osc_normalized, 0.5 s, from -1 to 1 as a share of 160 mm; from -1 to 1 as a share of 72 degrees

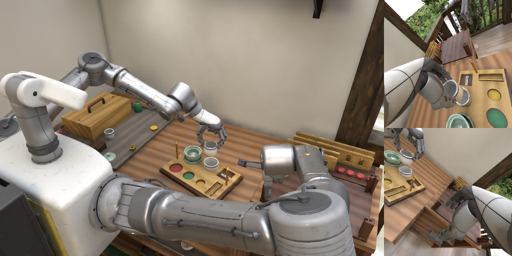R 447 -443 175, 0 0 -100, 100 9 0, 70, tips 12 8 134, 25 94 136, 6 94 135, -11 94 131. L 590 -168 147, 0 -1 -100, -43 90 -1, 45, tips 13 -19 134, 26 -80 135, 7 -81 136, -12 -47 60. Base. Camera -247 -572 866, 71 41 -57, 49 -87 -2

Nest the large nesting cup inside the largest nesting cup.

[0.000, 0.003, 0.001, 0.000, 0.000, 0.000, -0.35, 0.000, 0.000, 0.000, 0.000, 0.000, 0.000, 0.000, 0.000, 0.000, 0.000, 0.000, 0.000, 0.005, -0.015, -0.234, 0.002, 0.004, 0.004, 0.42, -0.006, 0.000, -0.001, 0.000, 0.000, 0.000, 0.000, 0.000, 0.000, 0.000, 0.000, 0.000, 0.000, 0.000, 0.000]
